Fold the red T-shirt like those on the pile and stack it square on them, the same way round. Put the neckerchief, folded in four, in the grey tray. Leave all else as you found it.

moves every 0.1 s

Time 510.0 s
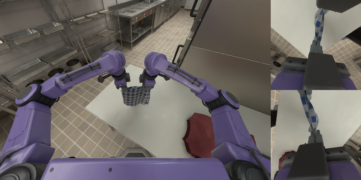C552 R515610338486598513491486599007e595585299 L486606334511598515509514401002e405575299 E500552

hold
hold
hold
hold
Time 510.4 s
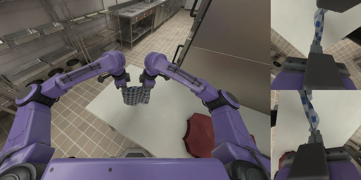C552 R515610338486598513491486599007e595585299 L486606334511598515509514401002e405575299 E500552

hold
hold
hold
hold
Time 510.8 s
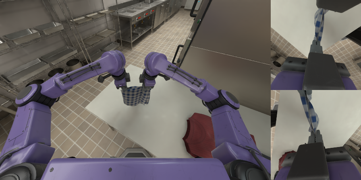C552 R515610338486598513491486599007e595585299 L486606334511598515509514401002e405575299 E500552

hold
hold
hold
hold
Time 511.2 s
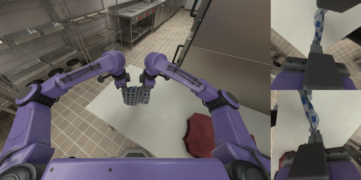C552 R515610338486598513491486599007e595585299 L486606334511598515509514401002e405575299 E500552

hold
hold
hold
hold
hold
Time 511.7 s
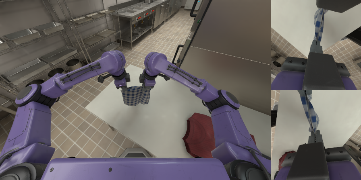C552 R515610338486598513491486599007e595585299 L486606334511598515509514401002e405575299 E500552

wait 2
R500500500500500497500 L500500500500500499500
R501500500500501494500 L500500500500501498500
R501500500501501491500 L499500500500501496500
R501500500501502489500 L498500500500501495500
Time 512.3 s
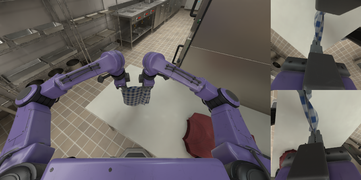C552 R515610338491599513491486599007e594583300 L486606334513598515509514401002e404576298 E500552

R500500500501502488500 L498500500501500495500
R501499500501502488500 L498500500501500496500
R501499500501501490500 L499500500501501497500
R502499500501501492500 L499500499500501497500
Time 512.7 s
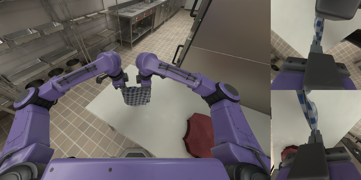C552 R516610338505599514491486599007e590576303 L486606334518597516509514401002e401578296 E500552

hold
hold
hold
hold
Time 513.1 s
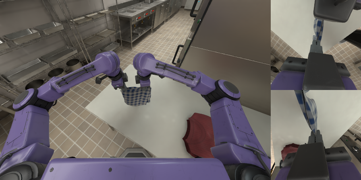C552 R516610338509598515491486599007e588574303 L486606334520597515509514401002e401578296 E500552

hold
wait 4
R500500500500500498500 L500499500500500501500
R501500500500500497500e497499501
R501500500500500496500e495497502 L499499500500499502500
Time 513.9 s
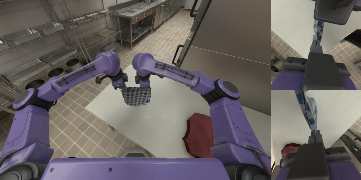C552 R516610338511598515491486599007e588574303 L485606334519597515509514401002e401578296 E500552

R501500500500500496500e495496502
Re497497501
hold
hold
hold
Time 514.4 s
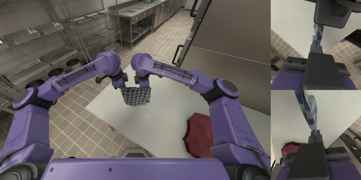C552 R516610338514598515490486599007e587573304 L485605334518597516509514401002e401577296 E500552

hold
R498500522 L497500523
R497500538e482508505 L496500539e512505507
R499500519e490505503 L498500519e507502504
R502501480e510498498 L502501480e494501496
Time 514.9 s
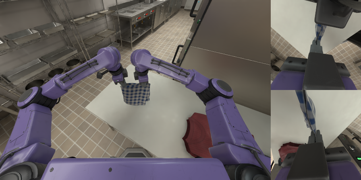C552 R516610346514598514491487599007e583574305 L485606343518597515509513401002e404578298 E500552

R505500445e525489493 L505500444e483495490
R506497436e523487492 L505498436500500501500e485493491
R503497472e509494498 L502498472e494496497
R499500520e492504503 L498500521e506502504
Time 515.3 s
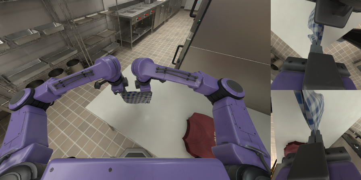C552 R517610330514598516490486598007e590572304 L486605327518597516510515402002e399577296 E500552

R495502560e476511508 L495502560e514505509
R494503565e473512508 L493503566e517508510
R498502525e488505504 L497501526
R502498476e510496497 L502498476
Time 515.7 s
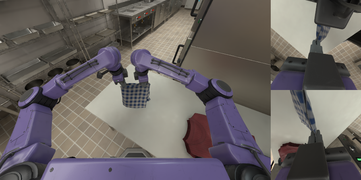C552 R516611345514598514491488599007e583574304 L485606341517598514509512401002e404578297 E500552

R506497440e524491493 L506496439
R507496436e523489492 L506497435
R503500475 L502500475
R498502523 L497502524
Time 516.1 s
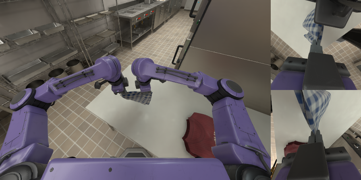C552 R517610330514598516490485598007e590572304 L486606327517597516509515402002e399578297 E500552

R494502560e477510508 L494502560e515507509
R494502564e474512508 L493502564
R498501524e490507503 L497501524
R502498476e510497497 L502499477
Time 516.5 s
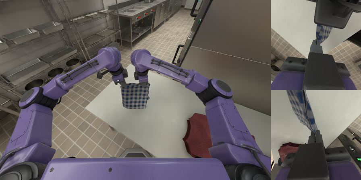C552 R516611345514598514491487599007e583575304 L485606342517598514509512401002e404579297 E500552

R506497440e524490493 L506497441
R506497436e523488492 L506497436
R503499475e508493497 L502499475
R499501519e493502503 L498501519
